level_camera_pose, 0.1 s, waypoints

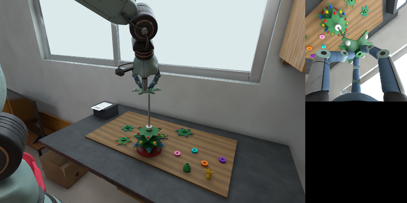R -22 176 608, 2 85 52, 5 -52 85, 19, tips 0 -12 132, 20 9 147, -16 10 147. Base. Camera 482, 0 36 93, 100 0 0
R494544402502585552505448585019t500500500i500500500m500500500 B500500500

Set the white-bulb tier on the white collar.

R497545401501585553501447585005i496500499m504499498 B501500500
